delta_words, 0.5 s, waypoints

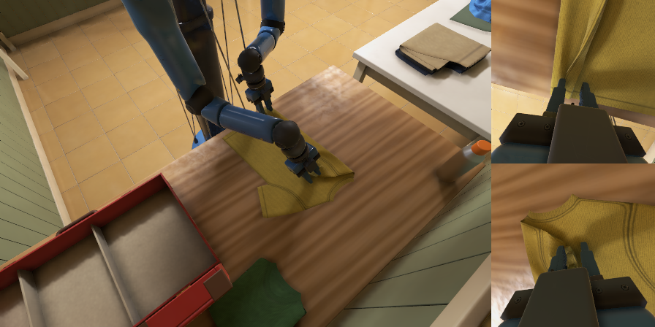R 187 742 395, 46 88 -10, -73 31 -62, 28. L 44 745 693, 25 96 -10, -75 13 -65, 28. Base. Camera 1574, -4 86 52, 100 5 0

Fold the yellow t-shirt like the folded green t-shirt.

R right 28 up 15 away 32 tipaway 1 cw 7 tipleft 9 close 15 L right 3 up 1 away 2 tipnear 3 tipleft 6 B500500500
